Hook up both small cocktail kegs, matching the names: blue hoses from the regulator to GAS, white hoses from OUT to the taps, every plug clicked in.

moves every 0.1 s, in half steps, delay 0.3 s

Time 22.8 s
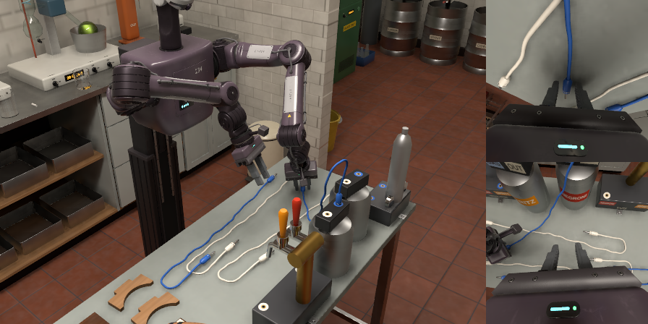C532 R512709563542588478454499411032e426618540 L549757623514593535401513506032e539643654

hold
hold
L503482498491498501500
L513464494481496500500
L531454490473494498500e528478574
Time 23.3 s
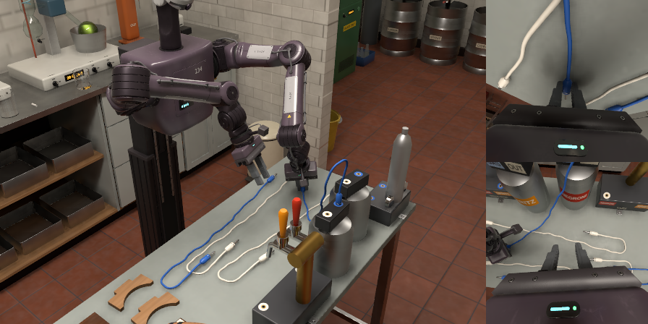C532 R512709563542588478454499411032e426618540 L549758623514593534401513506016e539643654

L551452487468492499500e530488588
L576452482458492498500e530502607
L597452477453492497500e524510615
L605454478450490496500e513510606
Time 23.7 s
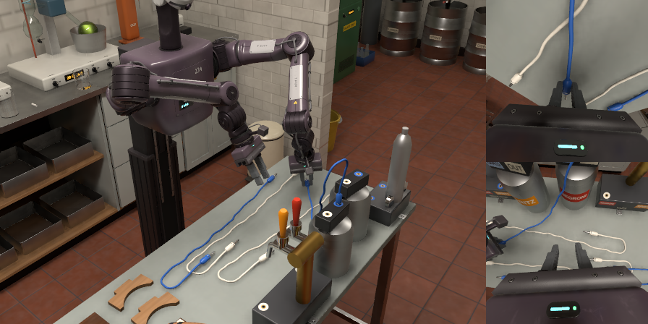C532 R512709563542588478454500411032e426618540 L554750620513597520401514500016e543639664

L604458477449490494500
L598462478449492494500
R496500500 L593464482449492494500
L587466485449492494500
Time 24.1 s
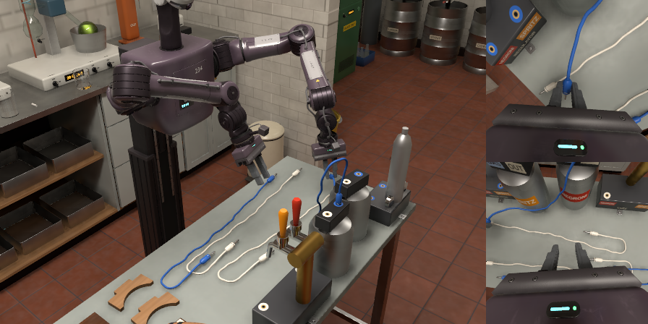C532 R512709563542588478454499411032e426618540 L576740615515598485402513488016e548639688

L581470486448492493500
L572474487448492493500
L564476488450492492500
L555482489450492492500
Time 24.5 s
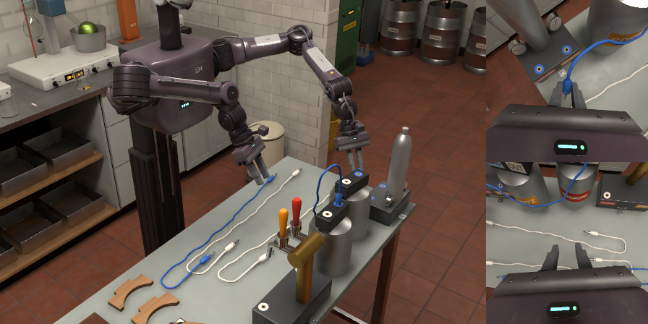C532 R512709563542588478454499411032e426618540 L597732611520585451403510478016e548645705

L543488489452492492500
L527496487460492492500
L516502488466492495500
L510504489473494496500
